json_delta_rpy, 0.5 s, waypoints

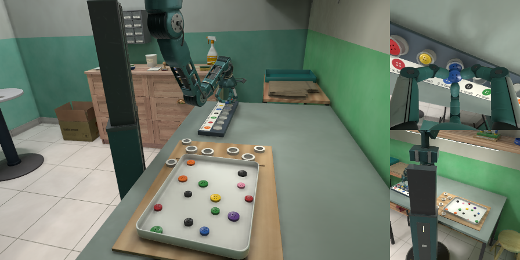R 422 314 67, 0 0 -100, -59 -81 0, 25, tips 0 -21 137, 18 10 137, -18 10 137. Base. Camera -19 -975 509, 17 90 -41, 98 -21 -4

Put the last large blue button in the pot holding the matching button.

{"arm": {"position": {"x": 1.1, "y": -0.8, "z": -5.1}, "rotation": {"roll": 0.1, "pitch": -0.1, "yaw": -0.1}, "grip": 0.07, "thumb": {"thumb_x": 0.0, "thumb_y": 5.9, "thumb_z": -3.3}, "index": {"index_x": -9.0, "index_y": -7.0, "index_z": -6.1}, "middle": {"middle_x": 9.0, "middle_y": -7.0, "middle_z": -7.0}}, "base": {"forward": 0.1, "left": 0.0, "turn_left": 0.0}}
